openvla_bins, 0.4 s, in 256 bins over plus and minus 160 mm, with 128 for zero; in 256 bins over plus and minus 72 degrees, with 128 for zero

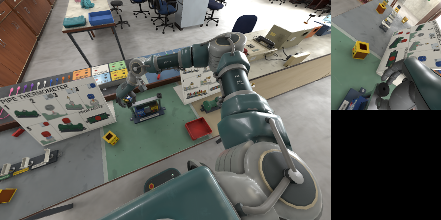R -200 -37 606, -1 54 84, -94 29 -19, 35, tips 15 22 124, 24 72 125, 6 72 125, -10 40 66, -22 39 60. Base. Head -24 57. Camera 660, 0 -54 -84

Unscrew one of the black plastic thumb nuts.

129 128 128 128 128 128 70 128 132 128 128 125 128 128 124 128 128 128 128 128 128 128 128 128 128 128 128
